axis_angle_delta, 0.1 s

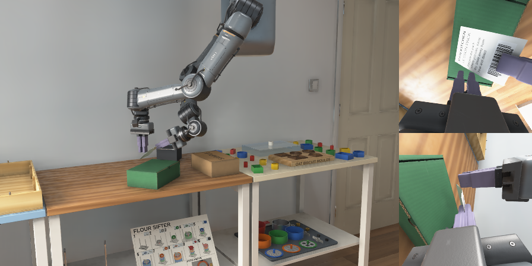R 409 16 170, 84 -34 -42, 39 -16 91, 0. L 479 44 158, 0 0 -100, -93 36 0, 10. Base. Camera 211 1791 515, 1 -99 -16, -100 -1 -2

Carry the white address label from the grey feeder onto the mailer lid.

right position: 0.0 0.0 0.0; gripper: 0.0
left position: 0.0 0.0 0.0
base: 0.0 0.0 0.0
